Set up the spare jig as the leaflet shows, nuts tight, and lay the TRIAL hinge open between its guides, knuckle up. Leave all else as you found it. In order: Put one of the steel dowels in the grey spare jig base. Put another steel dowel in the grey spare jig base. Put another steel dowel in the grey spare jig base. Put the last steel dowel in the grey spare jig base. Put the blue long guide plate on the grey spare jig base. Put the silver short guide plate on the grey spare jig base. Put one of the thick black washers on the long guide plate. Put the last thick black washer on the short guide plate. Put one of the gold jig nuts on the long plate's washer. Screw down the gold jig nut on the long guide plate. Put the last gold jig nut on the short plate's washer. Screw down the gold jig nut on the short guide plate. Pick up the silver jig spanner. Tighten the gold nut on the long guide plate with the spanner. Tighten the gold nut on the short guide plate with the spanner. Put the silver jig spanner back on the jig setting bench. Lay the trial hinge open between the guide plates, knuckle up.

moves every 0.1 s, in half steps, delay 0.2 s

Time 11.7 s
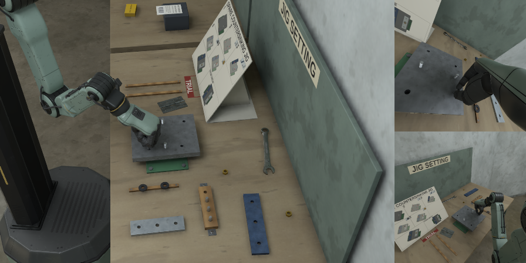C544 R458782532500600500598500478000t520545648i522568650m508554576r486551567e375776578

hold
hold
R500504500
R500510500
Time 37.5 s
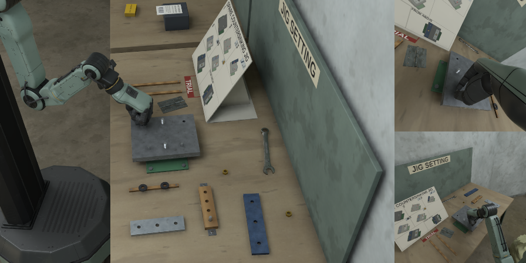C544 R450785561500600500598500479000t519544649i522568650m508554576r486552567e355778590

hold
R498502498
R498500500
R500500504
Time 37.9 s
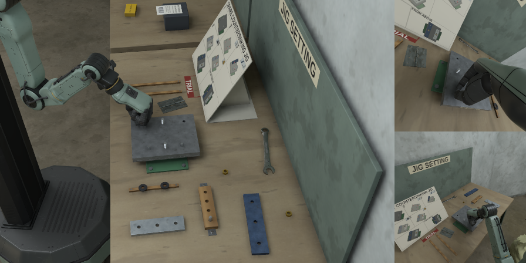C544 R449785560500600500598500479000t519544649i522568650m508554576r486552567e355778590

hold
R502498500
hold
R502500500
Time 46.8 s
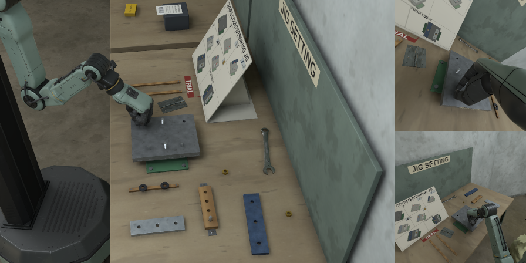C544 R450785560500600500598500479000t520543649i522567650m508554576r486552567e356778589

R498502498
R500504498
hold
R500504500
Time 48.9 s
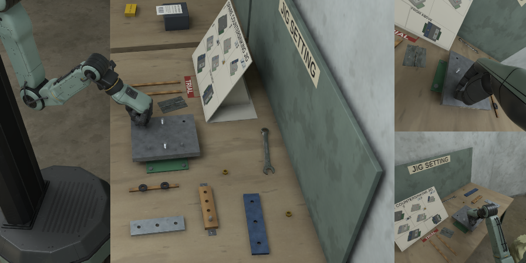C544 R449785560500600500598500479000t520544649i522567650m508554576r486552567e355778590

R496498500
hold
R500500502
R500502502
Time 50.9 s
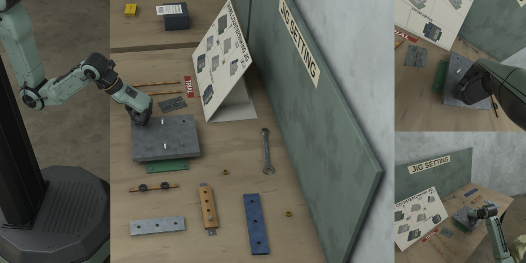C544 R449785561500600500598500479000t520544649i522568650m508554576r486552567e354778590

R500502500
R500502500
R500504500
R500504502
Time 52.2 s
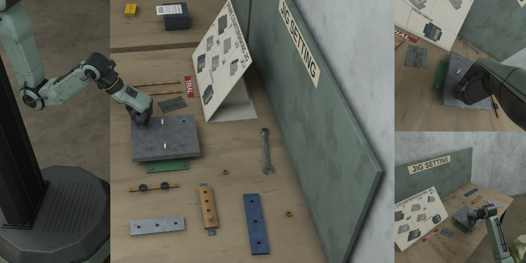C544 R449785561500600500598500479000t519544649i522568650m508554576r486552567e355778590

R502500504
R504498504
R504498500
hold
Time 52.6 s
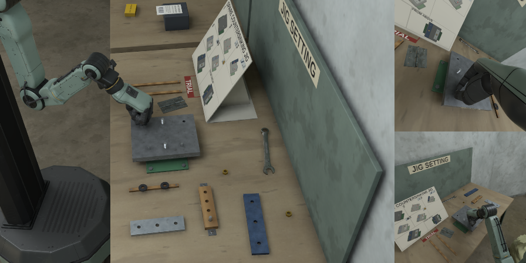C544 R450785561500600500598500479000t519544649i522568650m508554576r486552567e355778590

R502500500
hold
hold
Rt502506498i501495498
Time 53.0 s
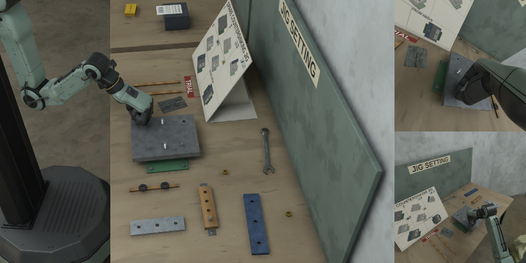C544 R450785561500600500598500479000t519544649i522567650m508554576r486552567e355778590

Rt499500500i500499500
Rt500499500i500501500
hold
Rt501500500i500501500
Rt501500500i500502500
Rt501496500i499505500m500500501r500500501
Rt501494499i499506500m500501504r500498505
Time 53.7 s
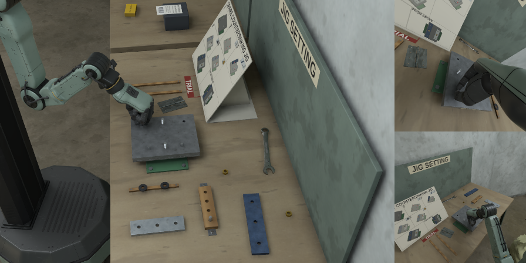C544 R450785561500600500598500479001t518541649i522569650m508554576r486552567e355778590

Rm500499508r500499506
Rt500498500m500496507r500499506
Rm500498507r500499506
Rm500500506r500499506
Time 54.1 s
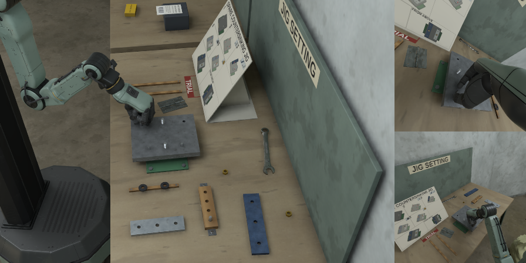C544 R450785561500600500598500479009t519536648i521575650m508553583r486551573e355778590

Rt500501500r500498505
hold
hold
R502480502
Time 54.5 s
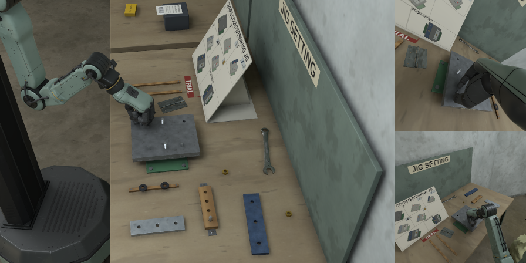C544 R450785561500600500598500479008t519537649i521575650m508553589r487549579e355778590

R506460508
R522460530500488500500
R542468554500476500500i500501500
R554476568500472502500
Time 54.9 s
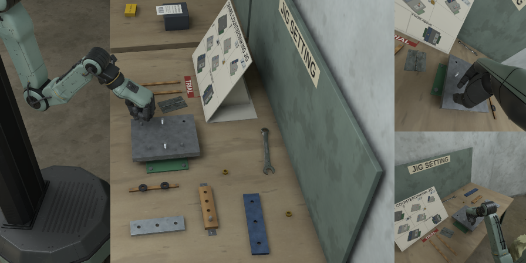C544 R452778564500600500598500483008t519537649i521575650m508553589r487548579e361777588

R558484574500472502500
R558488576502472500500
R558488576502472498500
R558488576502470498500
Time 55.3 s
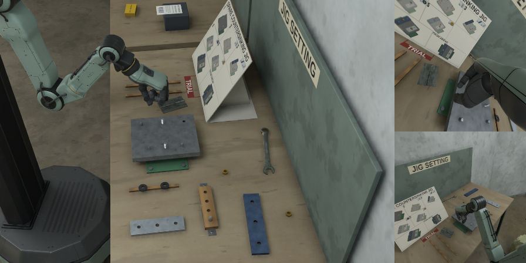C544 R463774578499600499600501501008t519537649i521576650m508553589r487548579e371776587

R558488576502466500500
R558488574502466500500
R554488568502470498500
R542490554502478498500
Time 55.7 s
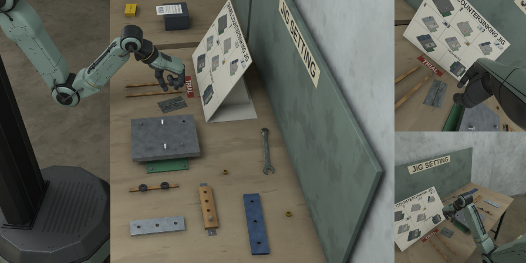C544 R478771597499600499596501528008t519537649i521576650m508553589r487548579e387771589

R528494538502486498500
R514498518502492498500
hold
R500500500
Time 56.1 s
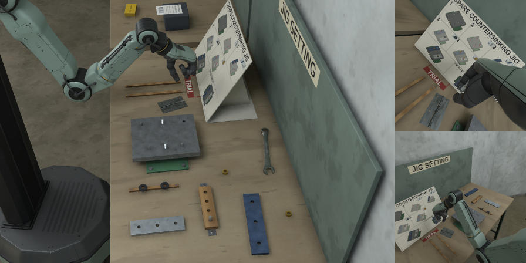C544 R485770606500600500592500540008t519537649i521576650m508553589r487548579e393768591

R500500500500500500500
hold
hold
B501500496
B503500489
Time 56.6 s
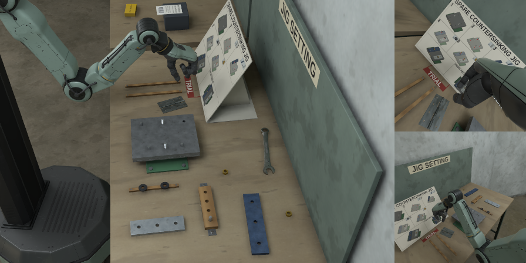C544 R485770606500600500592500540008t519537649i521576650m508553589r487548579e394768591

B506500481
B508500474
R502502498 B510500467
R500500498 B512500460
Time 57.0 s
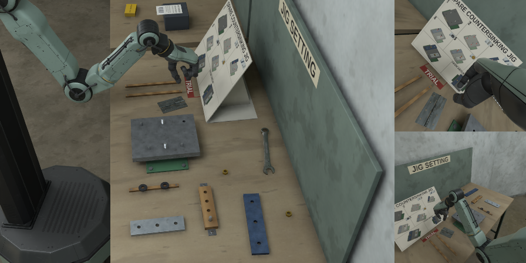C544 R486770601500600500593500537008t519537649i521576650m508553589r487548579e395768588

B513499454
R500500498 B515499449
B516499445
B518499441
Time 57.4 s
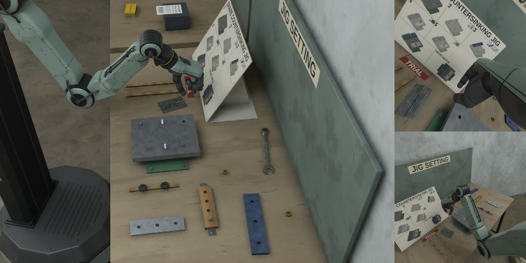C544 R491770581500600500597500526008t519537649i521576650m508553589r487548579e399768580

R500500498 B519499438
B519499436
B519499435
B519499434
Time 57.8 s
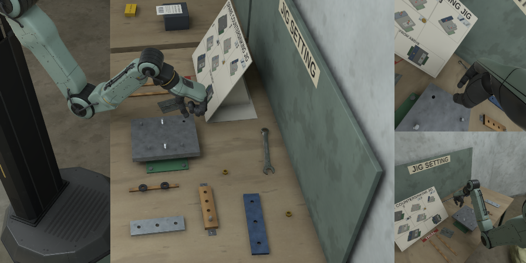C544 R494770551500600500600500508008t519537649i521576650m508553589r487548579e403768567

B520499434
B519499436
B518499439
B517499442
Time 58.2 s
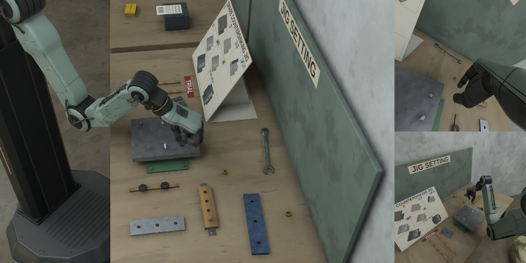C544 R491770517500600500599500488008t519537649i521576650m508553589r487548579e405768551

B516499446
B515499451
B513499456
R501500501 B511499463
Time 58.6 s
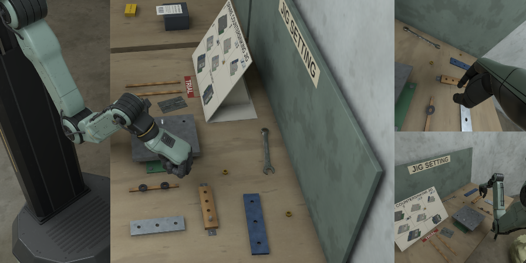C544 R482770488500600500595500470008t519537649i521576650m508553589r487548579e404768537

B510499469
B508499476
B505500484
R502500501 B502500492
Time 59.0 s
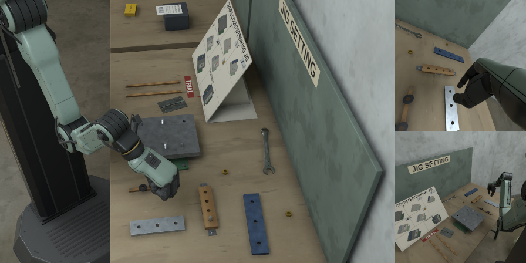C544 R473770469500600500591500457008t519537649i521576650m508553589r487548579e401768526

hold
hold
hold
hold
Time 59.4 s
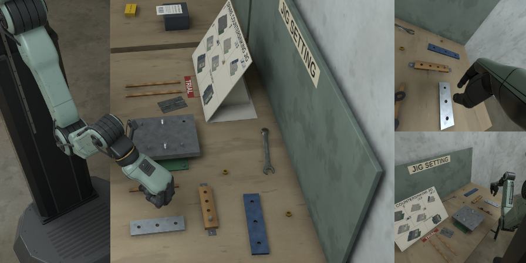C544 R471770466500600500590500456008t519537649i521576650m508553589r487548579e401768525

R521508500500494500500
R546516502500486500500
R567526504500476500500
R584532502500470500500
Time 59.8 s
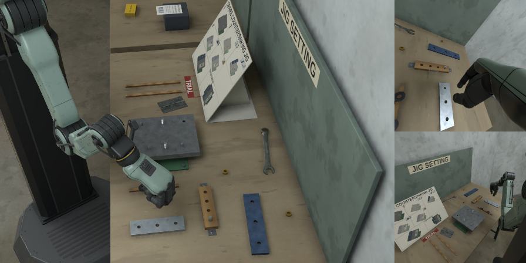C544 R474771466500600500591500459008t519537649i521576650m508553589r487548579e403767525

R591534503500470500500
R593534504500472497500
R590532505500472497500
R581530503500474497500
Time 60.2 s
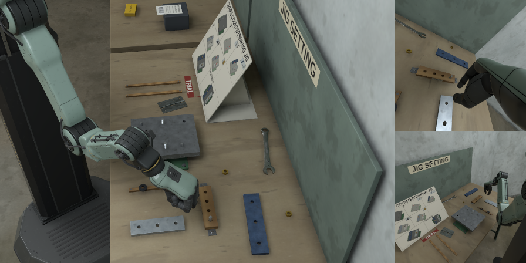C544 R490777466499600500597502477008t519537649i521576650m508553589r487548579e410764522

R555528499498484496500
R528526500498492496500
R509516502
R502504501
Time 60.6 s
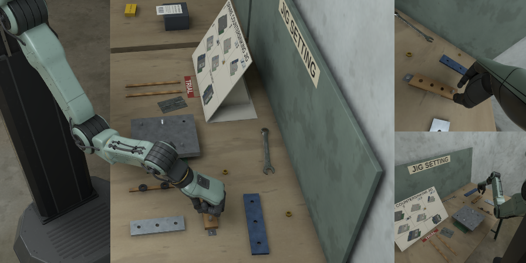C544 R508785467499600500600501495008t519537649i521576650m508553589r487548579e419758518

hold
R500500500500500500500
hold
R500502500
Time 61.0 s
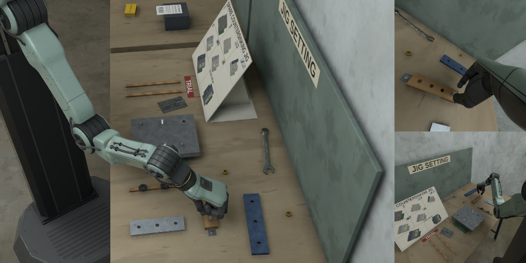C544 R509787467500600500600500496008t519537649i521576650m508553589r487548579e418758518

R498514499
R498528499
R498530499
R500524500
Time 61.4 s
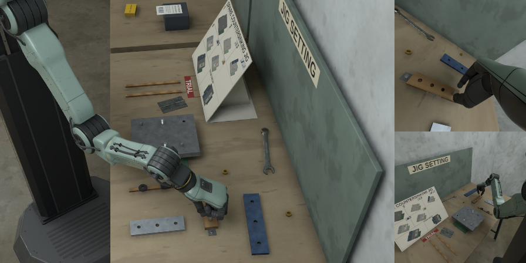C544 R508790467500600500600500496008t519537649i521576650m508553589r487548579e418759519

R500514500
hold
hold
Rt500502500i500498500
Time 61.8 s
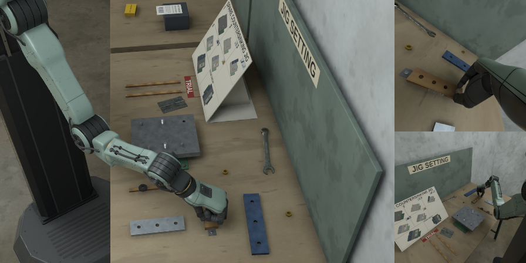C544 R508793467500600500600500496008t519537649i521576650m508553589r487548579e417759519

Rt500505500i500495500
Rt500505500
Rt500505500i500495500
Rt500505500i501495500
Rt500505500i501495500
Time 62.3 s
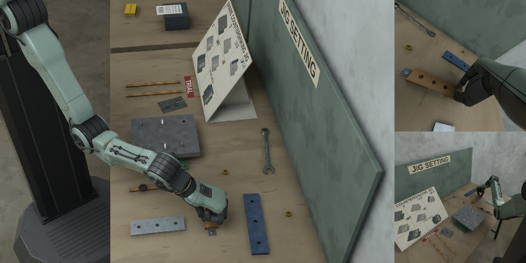C544 R508793467500600500600500496001t519542649i521571650m508553589r487548579e417759519

Rt500501500i500498500
Rt501504498i501494498m500500499r500500499
Rt501509496i501490496m500500496r500500497
Rt501512496i502488496r500500496
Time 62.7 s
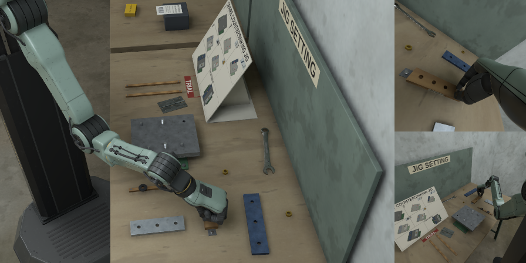C544 R508793467500600500600500496000t519543649i521569651m508553589r487548579e417759519

Rm500500496
Rm500500496r500500497
Ri502489496m500500496r500500497
Rm500500496r500500497
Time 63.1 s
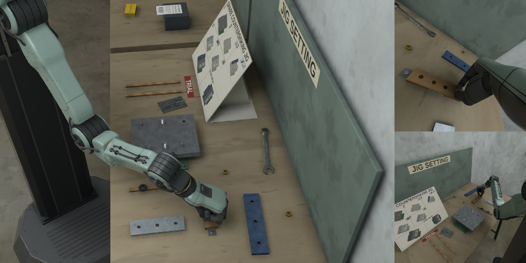C544 R508793467500600500600500496000t519545648i522568650m508553584r487548575e417759519

Rt502511497m500500496r500501497
R500496500r500501497
R500480503m500500497r500501497
R498464509m500501497r500501497
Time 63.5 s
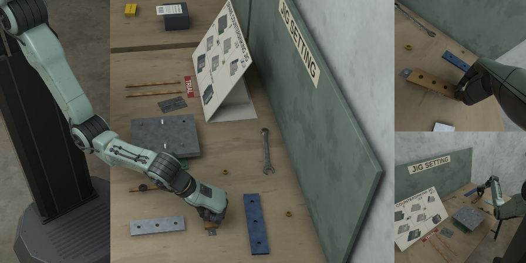C544 R508793467500600500600500496000t519544648i522568650m508553580r487549572e417759519

R492464535
R486470561500502500500
R482476581499504502500r500502499
R479480594500506503500
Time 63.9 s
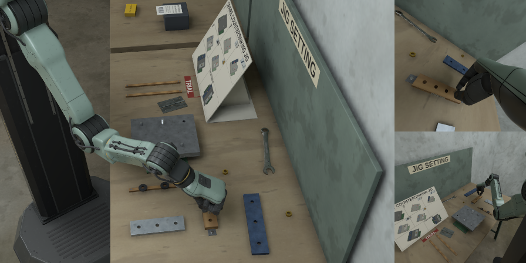C544 R507786474500600500600500495000t519545649i522568650m508554576r486550568e416761523

R479482600502506501500
R478482601502504501500
R476484600502504501500
R476486600502504501500
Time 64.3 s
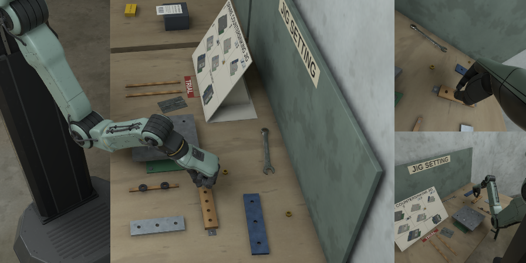C544 R502781495500600499600500491000t519545649i522568650m508554576r486552568e410768535

R478488601502504501500
R478490601502504501500
R478492601502504501500
R478494601502504501500
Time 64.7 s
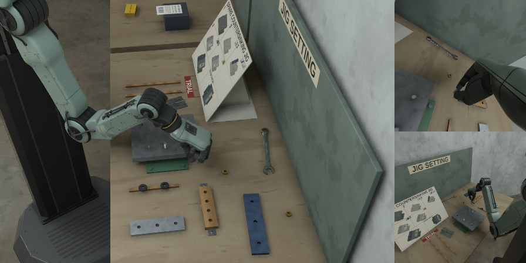C544 R497778518500600499599500487000t519545649i522568650m508554576r486552568e404772546

R476496600502504501500
R476498600502506501500
R478500601
R479500600502504501500
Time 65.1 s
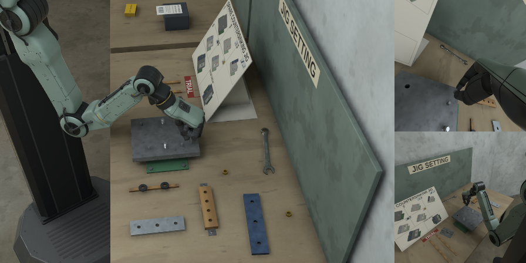C544 R492777537500600499599500484000t519545649i522568650m508554576r486552568e398775552

R479500594502504501500
R479502587503504500500
R486512561
R493520530
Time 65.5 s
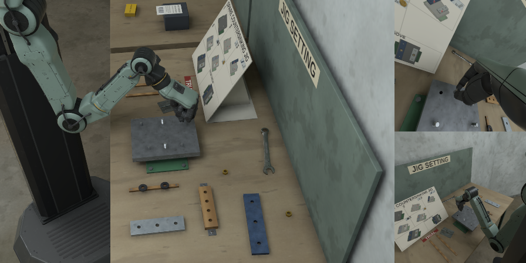C544 R487777559500600499598500480000t519545649i522568650m508554576r486552568e393776559

R498516509502500501500
hold
R500500500
hold
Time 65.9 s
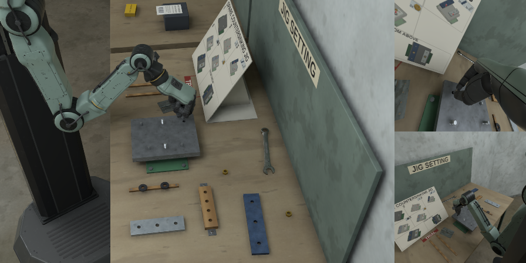C544 R486780565500600500598500479000t519545649i522568650m508554576r486552568e389777561

hold
R503502500
R504506501
hold
hold
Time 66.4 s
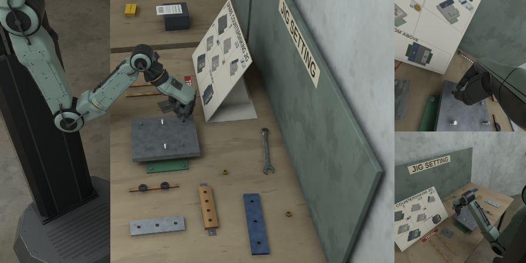C544 R486780566500600500598500479000t519545649i522568650m508554576r486552568e389777561

hold
R500502497
R501506496
R501508498
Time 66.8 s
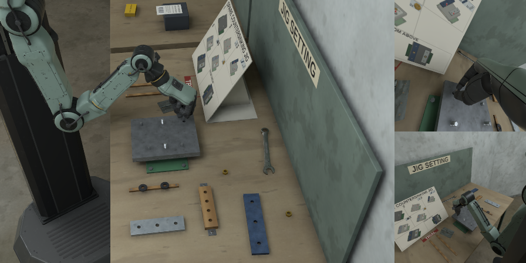C544 R486781566500600500598501479000t519545649i522568650m508554576r486552568e389777561

R500506500
R500504500
hold
hold
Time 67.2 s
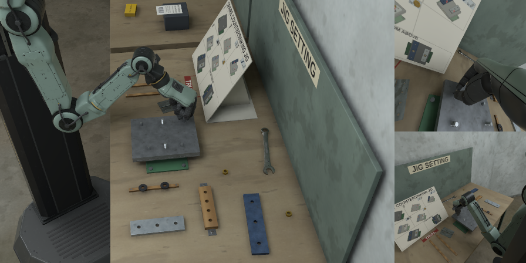C544 R487782565500600500598501479000t519545649i522568650m508554576r486552568e388777560

hold
Rt503511496
R500500500
hold
hold
